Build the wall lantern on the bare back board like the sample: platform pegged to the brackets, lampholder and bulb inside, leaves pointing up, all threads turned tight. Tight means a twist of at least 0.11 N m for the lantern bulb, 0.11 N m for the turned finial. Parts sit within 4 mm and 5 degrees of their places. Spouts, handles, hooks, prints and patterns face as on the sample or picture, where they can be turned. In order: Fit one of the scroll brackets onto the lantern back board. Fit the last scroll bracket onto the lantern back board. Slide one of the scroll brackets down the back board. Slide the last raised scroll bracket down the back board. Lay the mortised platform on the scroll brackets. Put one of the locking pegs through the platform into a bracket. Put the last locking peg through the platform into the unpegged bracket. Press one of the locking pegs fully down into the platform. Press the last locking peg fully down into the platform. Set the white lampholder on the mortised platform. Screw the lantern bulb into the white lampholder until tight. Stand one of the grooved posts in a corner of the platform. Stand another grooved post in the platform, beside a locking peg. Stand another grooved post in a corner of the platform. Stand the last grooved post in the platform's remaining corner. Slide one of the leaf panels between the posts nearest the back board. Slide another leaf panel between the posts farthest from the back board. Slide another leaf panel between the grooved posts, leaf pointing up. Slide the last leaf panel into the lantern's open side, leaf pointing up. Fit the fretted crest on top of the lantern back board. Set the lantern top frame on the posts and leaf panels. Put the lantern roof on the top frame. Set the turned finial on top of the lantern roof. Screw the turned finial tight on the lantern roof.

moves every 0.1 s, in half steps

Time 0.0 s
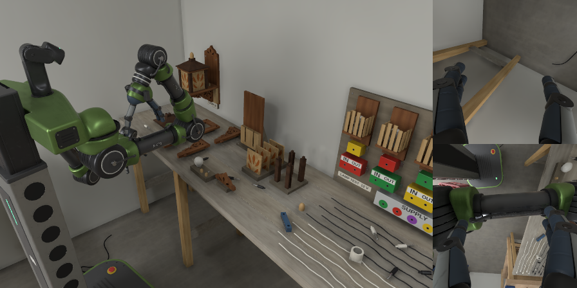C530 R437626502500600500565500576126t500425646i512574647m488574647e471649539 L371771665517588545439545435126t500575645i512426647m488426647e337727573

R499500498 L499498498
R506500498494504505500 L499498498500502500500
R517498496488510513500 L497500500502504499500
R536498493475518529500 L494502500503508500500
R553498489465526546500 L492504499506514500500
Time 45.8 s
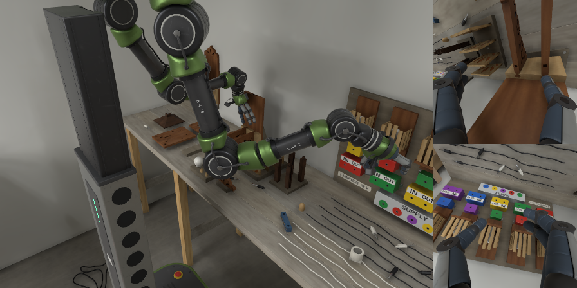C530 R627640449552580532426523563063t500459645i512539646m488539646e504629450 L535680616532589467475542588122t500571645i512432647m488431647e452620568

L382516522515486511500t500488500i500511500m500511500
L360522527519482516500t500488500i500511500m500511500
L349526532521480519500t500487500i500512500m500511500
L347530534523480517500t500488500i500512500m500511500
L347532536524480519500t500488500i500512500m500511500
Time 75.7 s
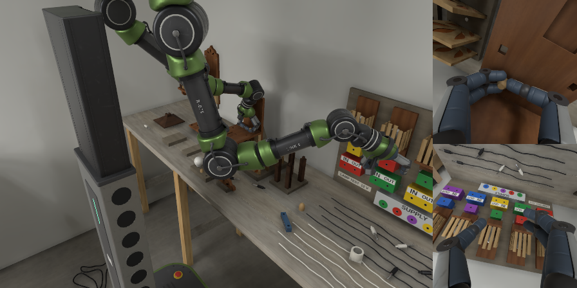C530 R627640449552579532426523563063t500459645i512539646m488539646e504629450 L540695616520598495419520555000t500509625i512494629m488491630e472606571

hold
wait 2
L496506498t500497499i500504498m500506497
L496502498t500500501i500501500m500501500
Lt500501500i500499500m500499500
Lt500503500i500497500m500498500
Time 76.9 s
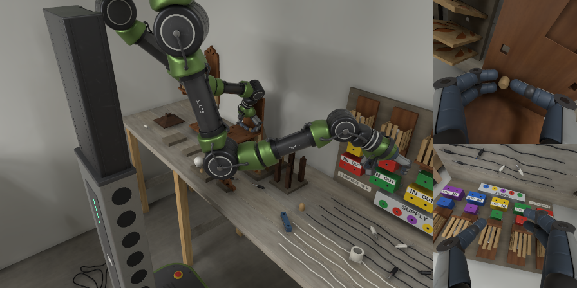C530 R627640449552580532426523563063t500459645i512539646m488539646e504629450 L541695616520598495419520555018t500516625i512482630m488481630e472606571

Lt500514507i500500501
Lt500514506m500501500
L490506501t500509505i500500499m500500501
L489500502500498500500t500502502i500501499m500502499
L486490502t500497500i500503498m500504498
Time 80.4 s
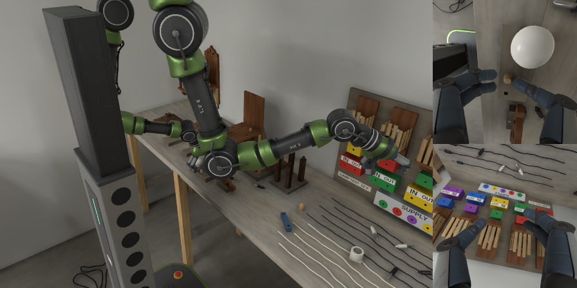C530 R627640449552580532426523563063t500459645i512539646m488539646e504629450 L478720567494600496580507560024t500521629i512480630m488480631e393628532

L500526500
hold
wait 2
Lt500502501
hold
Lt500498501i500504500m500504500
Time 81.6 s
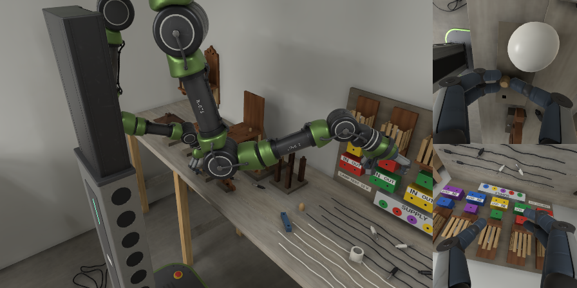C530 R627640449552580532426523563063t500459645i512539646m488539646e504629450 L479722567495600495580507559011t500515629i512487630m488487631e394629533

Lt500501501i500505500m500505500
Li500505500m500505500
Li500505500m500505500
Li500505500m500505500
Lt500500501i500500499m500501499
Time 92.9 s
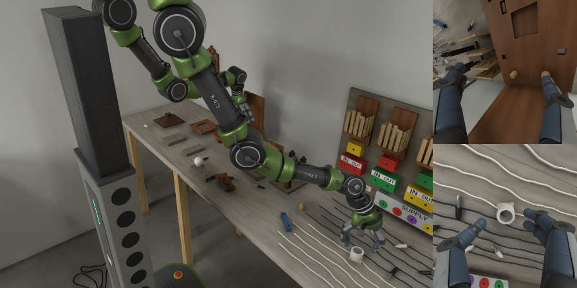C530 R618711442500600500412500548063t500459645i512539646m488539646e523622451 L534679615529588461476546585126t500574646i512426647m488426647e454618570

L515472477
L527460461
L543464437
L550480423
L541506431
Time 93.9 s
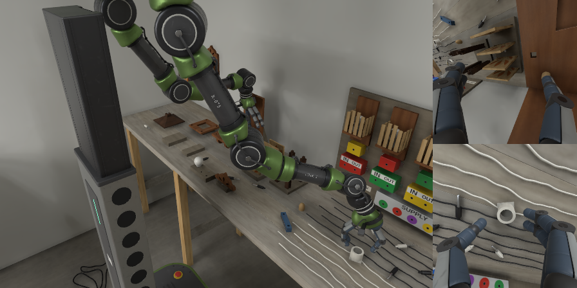C530 R618711442500600500412500548063t500459645i512539646m488539646e523622451 L544679602529587459476548584126t500575645i512426647m488426647e458617566

L498510494
L500488494
L502470496
L500456497t500501500
L496458498
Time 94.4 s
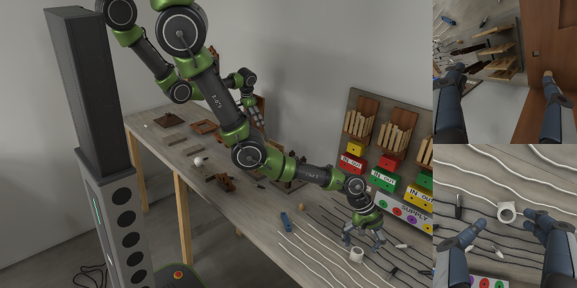C530 R619712443500600500412500548063t500459645i512539646m488539646e523622451 L545677601528587459476548584126t500576645i512426647m488426647e458618565

hold
Lt500499500
hold
L498498501
hold
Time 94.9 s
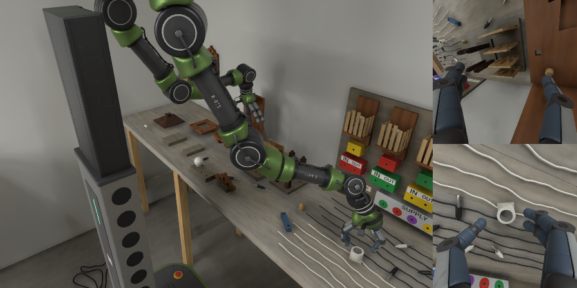C530 R618711442500600500412500548063t500459645i512539646m488539646e522622451 L544673601529586457476549584126t500575645i512426647m488426647e458618566

hold
hold
R497496503 L482496500500486497500t500491500i500509500m500508500
R497496505501500502500 L466496503498470494500t500488500i500512500m500512500
L440494507497448490500t500488500m500511500
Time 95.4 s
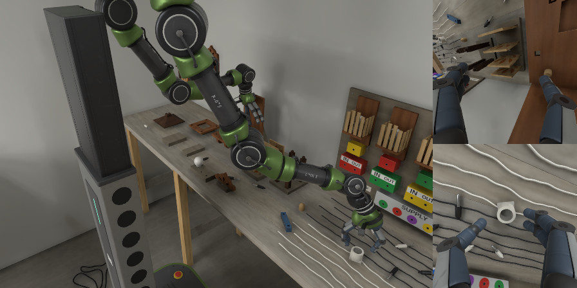C530 R618711443500600500412500548063t500459645i512539646m488539646e523622451 L543673601531586459472550582117t500568646i512433647m488433647e456619565

R495498504 L423492511494432487500t500489499i500510499m500510499
L408492513493420485500t500489500i500510500m500511500
R496498501 L401492519493412485500t500488500i500511500m500511500
L396492523494410484500t500488500i500511500m500512500
L394492527494408484500t500488500i500511500m500512500
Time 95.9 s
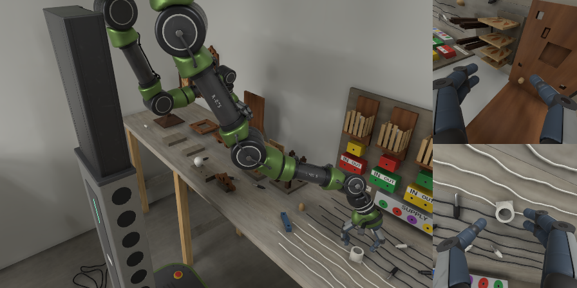C530 R618711443499600500412499548063t500459645i512539646m488539646e523622452 L528672604556580478441557557085t500551646i512448647m488449647e437628556

L393492531493408482500t500488500i500511500m500512500
L391492535491408484500t500488500i500511500m500512500
L390490541491408484500t500488500i500512500m500512500
L389490542491408484500t500489500i500512500m500512500
L389490545494408484500t500495500i500511500m500505500
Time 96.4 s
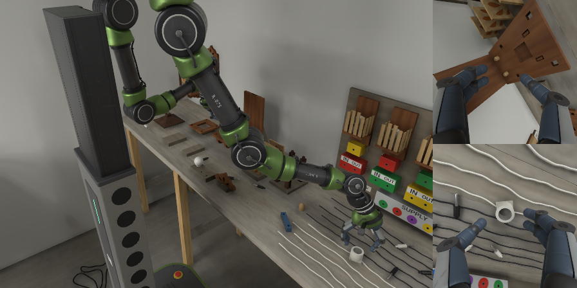C530 R618711443499600500412499548063t500459645i512539646m488539646e523622452 L508670612567573513426566512050t500533646i512465647m488466647e420631545

L387490547494408484500t500496500i500505500m500505500
L387490544494408484500t500497499i500502499
L388490541493406482500t500490498i500505499m500508499
L389488537493406482500t500497499i500503499m500503499
L390488534494406484500t500501501i500501500m500501500
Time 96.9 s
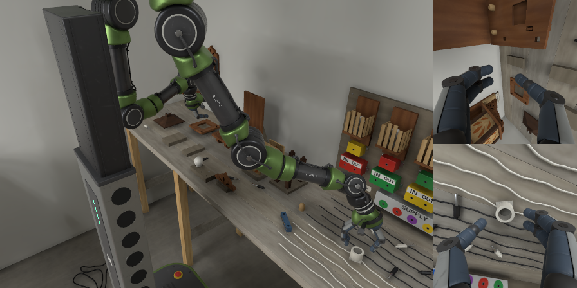C530 R618711443499600500412499548063t500459645i512539646m488539646e523622452 L489668621558568545438573471036t500526645i512472646m488473646e411631535

L393486526494410484500
L398488519493414485500t500503501
L412488514494426487500m500499500
L431490509497442490500
L454494505498464494500
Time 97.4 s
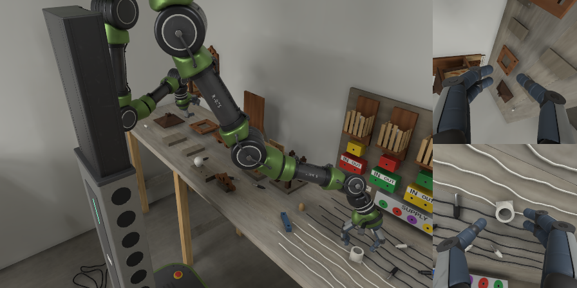C530 R618711443499600500412499548063t500459645i512539646m488539646e523622452 L468666626530566569474575440039t500529646i512472646m488472647e407630528

L476496502
hold
hold
hold
R497520500500498500500t500504500i500496500m500496500
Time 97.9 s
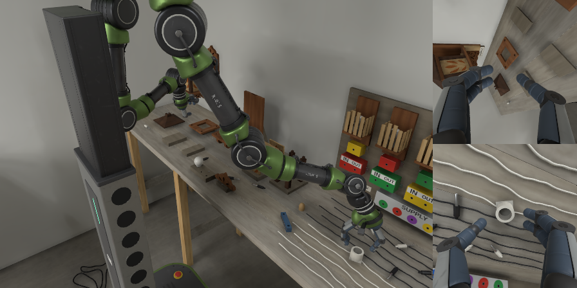C530 R618711443499600500412499548062t500459645i512539646m488539646e523622452 L465665626525566571480575437039t500529646i512472646m488472647e407630527

R498540501502498499500t500505500i500495500m500495500
R498556501t500505500i500495500m500495500
R498556501t500505500i500495500m500495500
R497540500t500505500i500495500m500495500
R497522500t500505500i500495500m500495500
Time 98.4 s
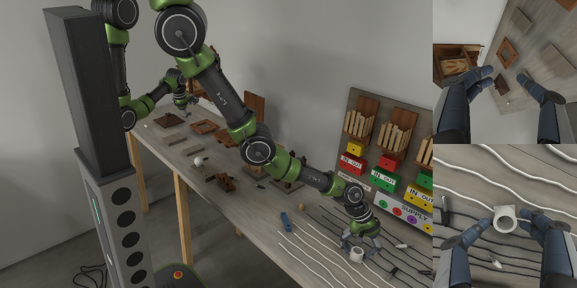C530 R618721443499600501412499547048t500467645i512532647m488532647e529618451 L465665626525566571479575437039t500529646i512472646m488472647e407630527

Rt500505500i500495500m500495500
Rt500505500i500495500m500495500
Rt500505500i500495500m500495500
Rt500505500i500495500m500495500
Rt500505500i500495500m500495500
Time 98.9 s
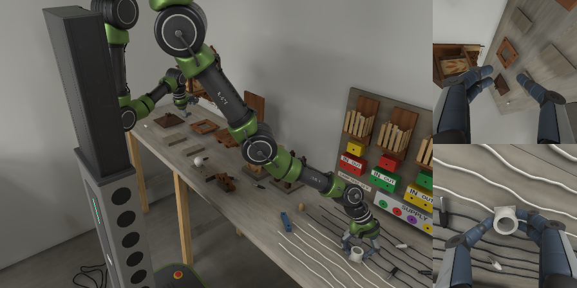C530 R618721443500600501412499547036t500473645i512526647m488526647e530618451 L465665626525566571479575437039t500529646i512472646m488472647e407630527

Rt500500501i500495500m500495500
Rt500504499i500497499m500497499
Rt500513496i500492498m500491498
Rt500521491i500487495m500486495
Rt500522492i500484495m500484495
R497496500t500521492i500483494m500482494
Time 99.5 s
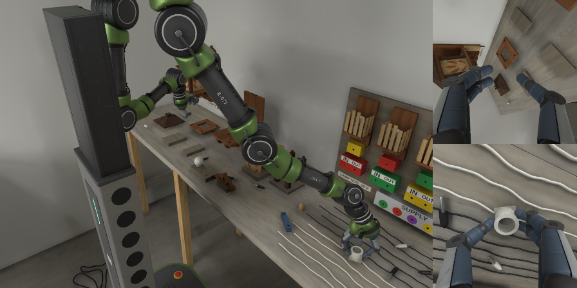C530 R618721443500600501412499547031t500476644i512524646m488525647e530618451 L465665626525566571479575437039t500529646i512472646m488472647e407630527

R497482500t500514496i500487496m500486496
R497466500t500513496
R497450503i500488497
R494442508t500514496
R480446533500496500500
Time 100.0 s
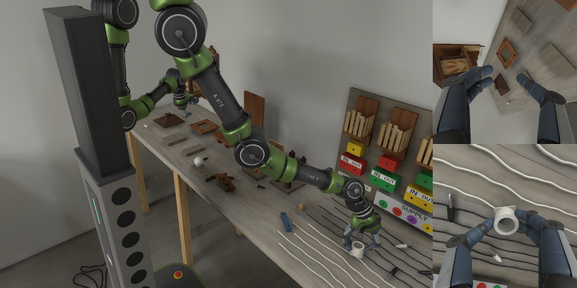C530 R618715444500600501412499547031t500476645i512524646m488525647e525621452 L465665626525566571479575437039t500529646i512472646m488472647e407630527

R466454558500492500500t500515495i500487496
R444468595500482500500t500517494i500485495m500484495
R425478622500476500500t500519493i500484495m500482494
R410484638500470500500t500520493i500483495
R402484644500466500500
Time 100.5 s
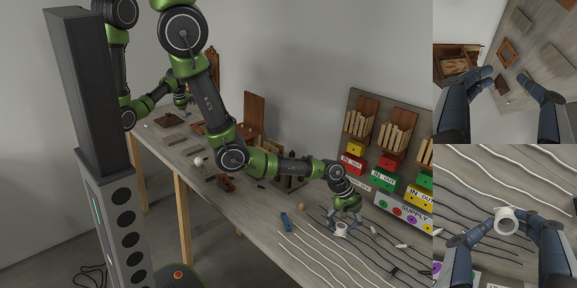C530 R606709463500600500406500535031t500476645i512524646m488525647e510627456 L465665626525566571479575437039t500529646i512472646m488472647e407630527

R397480644500464500500m500482494
R395474642500462500500
R393470639500460500500
R394466638500458500500
R396462634500460500500
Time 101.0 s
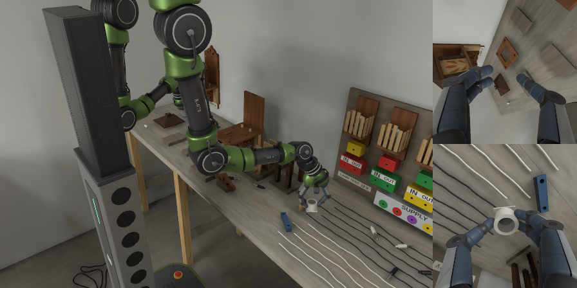C530 R587704490500600499400500510031t500476645i512523646m488525646e493630457 L465665626525566571479575437039t500529646i512472646m488472647e407630527

R401460627500462500500
R415464607500470500500
R432470584501478502500
R458480552501486502500
hold
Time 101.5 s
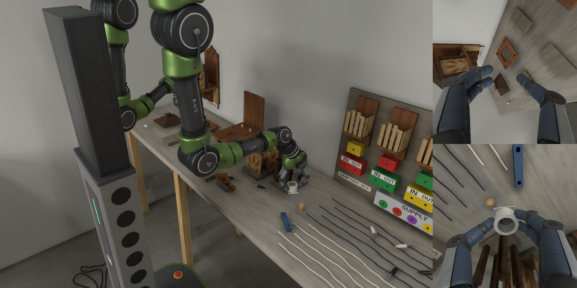C530 R573699508500600499400500493031t500476645i512523646m488525646e487631456 L465665627525566571479575437039t500529646i512472646m488472647e407630527

Rt500517494i500485495m500484495
Rt500513496i500488496m500487496
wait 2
Rt500514496
hold
R499500498
hold
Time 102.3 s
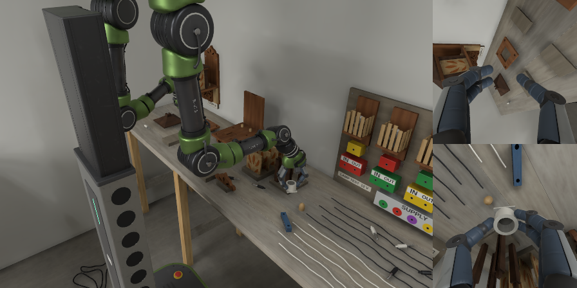C530 R572699509500600499400500492031t500475645i512523646m488524646e487631456 L465665626525566571479575437039t500529646i512472646m488472647e407630527

hold
R502500499 B500504500
B501515500
B501531500
R494496505 B502543501
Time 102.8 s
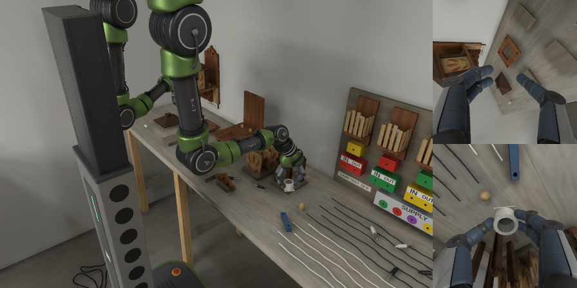C530 R569699514499600500400499492031t500475645i512523646m488524646e484631461 L462664631525566571479576438039t500529646i512472646m488472647e404630532

B502548501
B502544501
B501533500
B500515500
hold
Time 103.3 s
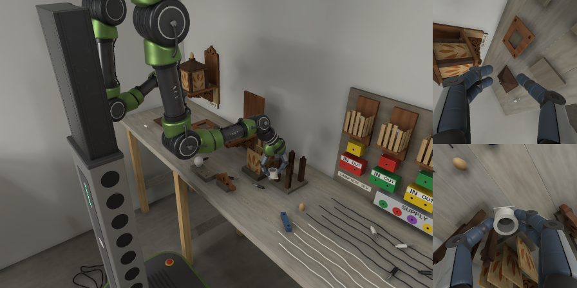C530 R558698531501600498400500492031t500475645i512523646m488524646e473631476 L449666649525566571480575437040t500529646i512472646m488472647e393630548

hold
hold
hold
hold
hold
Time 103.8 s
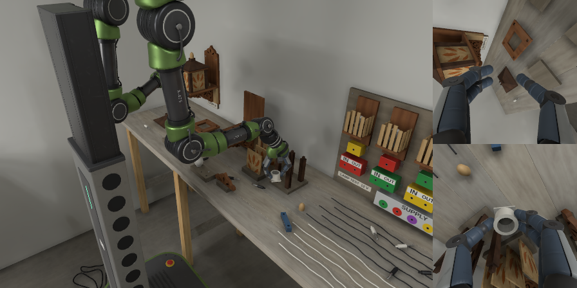C530 R559699528500600499400500492031t500475645i512523646m488524646e473631475 L451665646525566571479575437040t500529646i512472646m488472647e393630547

hold
hold
hold
hold
hold
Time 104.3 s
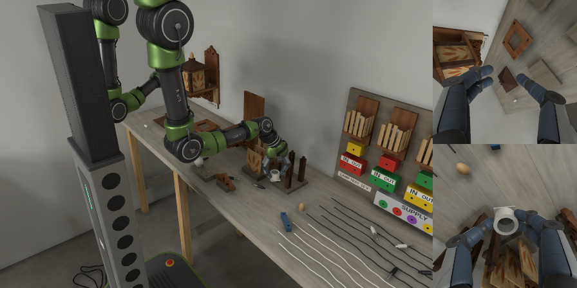C530 R559699528500600499400500492031t500475645i512523646m488524646e473631476 L451665646525566571479575437040t500529646i512472646m488472647e393630547

hold
hold
R480488517500494500500
R462478533500486500500
R436462560500476500500
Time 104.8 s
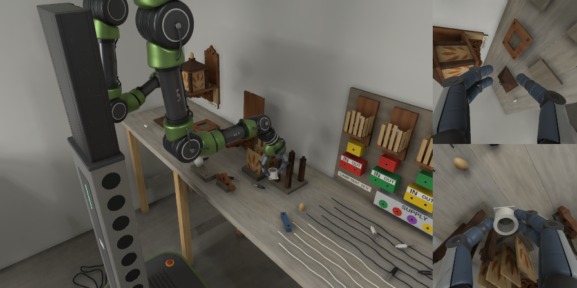C530 R556697531500600499401500488031t500475645i512523646m488524646e473631475 L451665646525566571480575437040t500529646i512472646m488472647e393630547

R417452584500470500500
R409446609500466500500
R409446625500466500500t500515496m500486496
R417450640501468502500t500517495i500486496m500484495
R425454649501470502500t500519493i500485495m500483494
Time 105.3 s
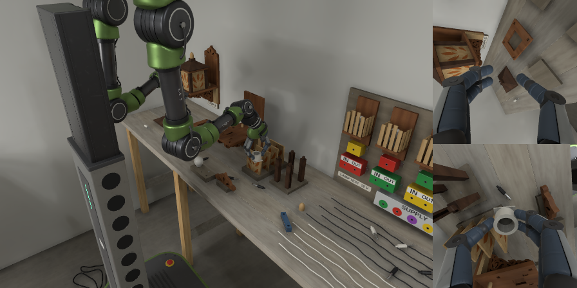C530 R542689550501600499405500469031t500475645i512523646m488524646e472631477 L451665646525566571480575437040t500529646i512472646m488472647e393630547

R431460654501472502500t500520493i500484495m500482494
R437466657501474502500
R438470658501476502500
R438474658501478502500
R435476658500480500500
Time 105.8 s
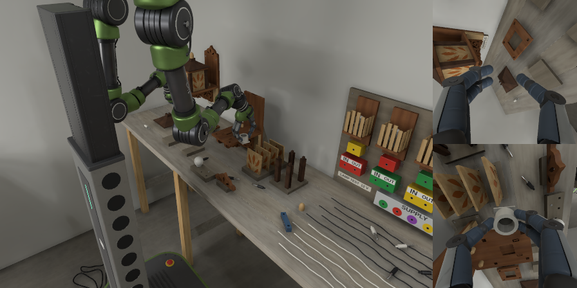C530 R530682580500600499412500453031t500476645i512523646m488524646e478628494 L451665646525566571480575437040t500529646i512472646m488472647e393630547

R431482654502480499500
R432490639502480499500
R437502617503482500500
R454516579501484502500
R471526546
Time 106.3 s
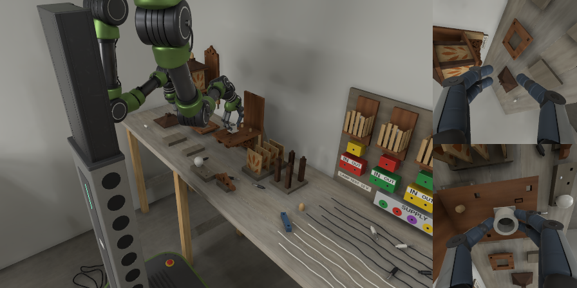C530 R517682607501600499419500442031t500476645i512523646m488524646e480621513 L451665646525566571480575437040t500529646i512472646m488472647e393630547

R486524520501492502500
Rt500517495i500486496m500484495
Rt500513496i500489497m500487496
hold
Rt500514496
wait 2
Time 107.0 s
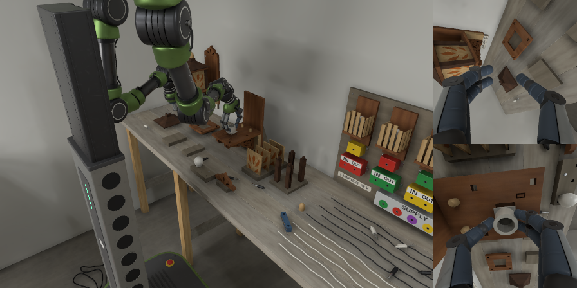C530 R516685609500600499420500440031t500475645i512523646m488524646e480620515 L451665646525566571480575437040t500529646i512472646m488472647e393630547

hold
R500498494
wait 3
R500498497
hold
hold
R502508496501502502500
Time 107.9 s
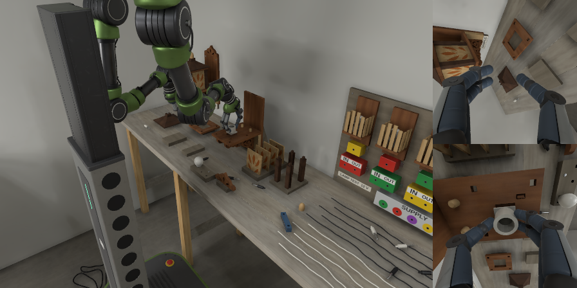C530 R516685609500600499420500440031t500475645i512523646m488524646e480620515 L451665646525566571480575437040t500529646i512472646m488472647e393630547

R500518494
R500526494501502504500
R499528496
R500528497501500502500
R499528498
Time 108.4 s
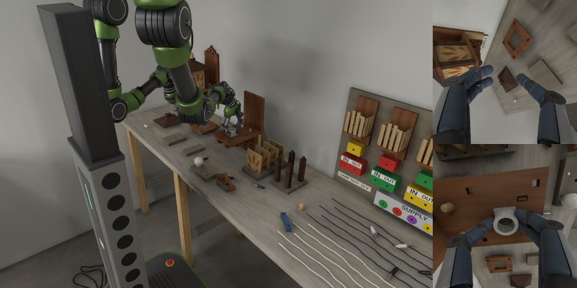C530 R516689608499600500420499441031t500475645i512523646m488524646e480620515 L451665646525566571480575437040t500529646i512472646m488472647e393630547

R499526496t500516495i500487496m500485495
Rt500518494i500485495m500483495
R499520496t500520493i500483494m500482494
Rt500521492i500484495m500483495
R499518496
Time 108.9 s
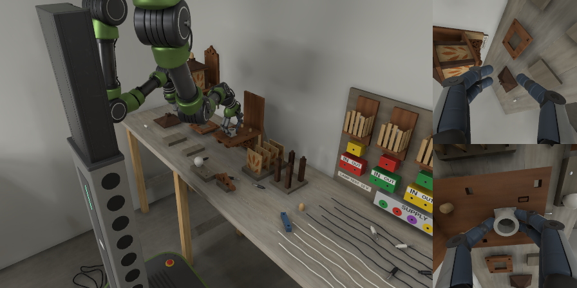C530 R516690608499600500420499440030t500477644i512524646m488525646e480619516 L451665646525566571480575437040t500529646i512472646m488472647e393630547

hold
Rt500515495i500487497m500487497
R499510496t500505499i500495499m500495499
R499504496t500499500i500501500m500501500
R499502496t500498500i500502500m500502500
R499500498t500497500i500503500m500503500
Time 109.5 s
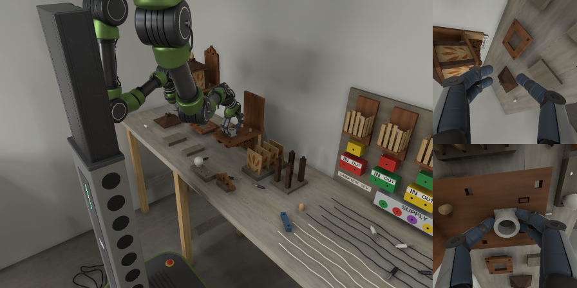C530 R517691608499600500420499441035t500475644i512526646m488528646e480620516 L451665646525566571480575437040t500529646i512472646m488472647e393630547

Rt500496500i500504500m500503500
Rt500491501i500509501m500508501
Rt500491501m500506501
hold
Ri500502500
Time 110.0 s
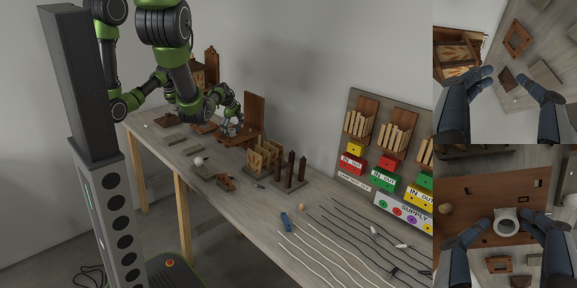C530 R516690609499600500420499440052t500465645i512535647m488534647e480620516 L451665646525566571480575437040t500529646i512472646m488472647e393630547

R500494497t500496500i500503500m500504500
R500474497t500493500i500507500m500507500
R498450494498498501500
R488430492495496507500
R477422485491492511500
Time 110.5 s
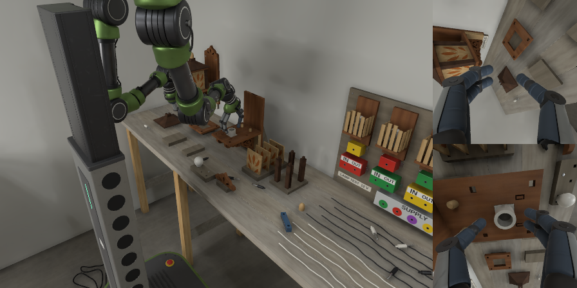C530 R516685608498600499420498440065t500459645i512541647m488540647e480620515 L451665646525566571480575437040t500529646i512472646m488472647e393630547

R472430461486488517500
R467446431481484521500
R461476402480484523500
R449506388480484523500
R429540392483486520500
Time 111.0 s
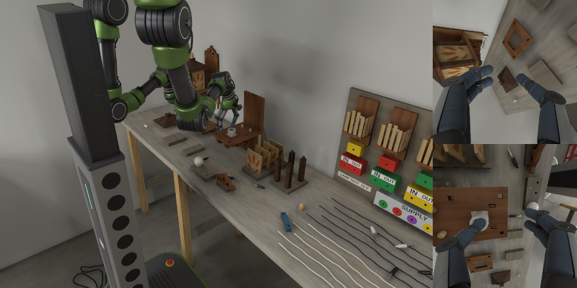C530 R509676596487598488427482434066t500458645i512541647m488541647e479623508 L451665646525566571480575437040t500529646i512472646m488472647e393630547

R409566409486486517500
R392586432488490513500
R382598454489492509500
R380600471491494508500
R384598481
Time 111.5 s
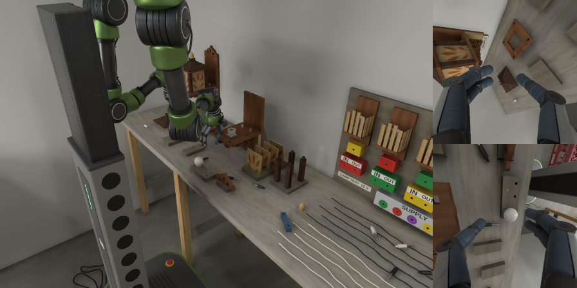C530 R487693583479595478434469431066t500458645i512541647m488541647e473627498 L451665646525566571480575437040t500529646i512472646m488472647e393630547

R402584490497496505500
R423566493
R451540495
hold
hold
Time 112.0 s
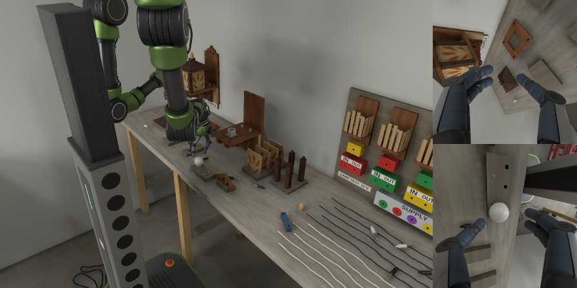C530 R475704582478595476436467431066t500458645i512541647m488541647e470628498 L451665646525566571480575437040t500529646i512472646m488472647e393630547

hold
hold
R500526497t500504500i500496500m500496500
R500552497t500505500i500495500m500495500
R500566497t500505500
R500562497t500505500i500495500m500495500
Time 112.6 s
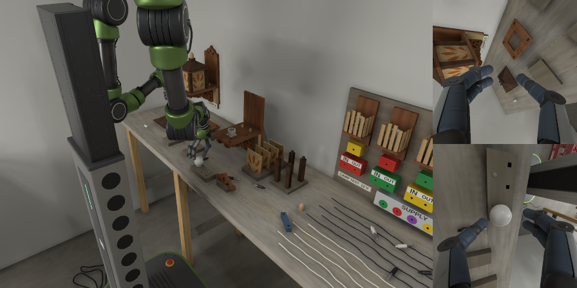C530 R475710581478594476436467431058t500462645i512538647m488537647e470627500 L451665646525566571480575437040t500529646i512472646m488472647e393630547

R500542497t500505500i500495500m500495500
Rt500505500i500495500m500495500
Rt500505500i500495500m500495500
Rt500505500i500495500m500495500
Rt500504500i500495500m500494500
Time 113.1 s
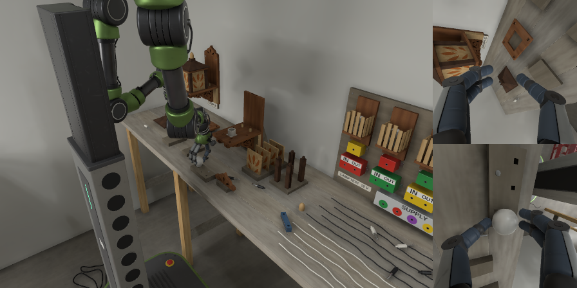C530 R475715581478595476436467431046t500468645i512532647m488532647e470627501 L451665646525566571480575437040t500529646i512472646m488472647e393630547

Rt500505500i500495500m500494500
Rt500504500i500495500m500494500
Rt500499500i500495500m500499500
Rt500499500i500494500
Rt500504499i500498499m500496499
